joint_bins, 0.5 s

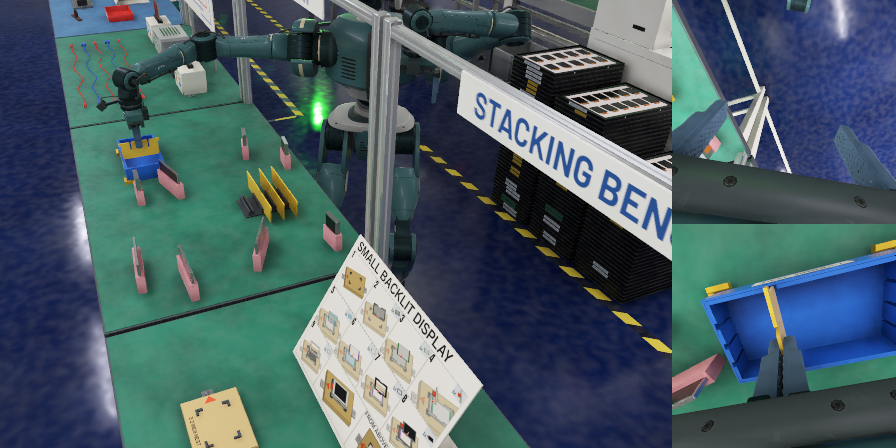R joints 113 89 -119 60 -87 85 31, 325 -702 90, 0 1 -100, -87 -49 0, 2. L joints 125 37 -97 103 -59 98 -113, 395 132 312, 0 0 -100, 0 100 0, 110. Torso joints 347. Base. Camera 2016 112 960, -83 -9 -55, -12 99 0

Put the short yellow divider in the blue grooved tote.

121 127 124 127 134 119 127 0 128 128 128 128 128 128 128 255 128 128 128 128
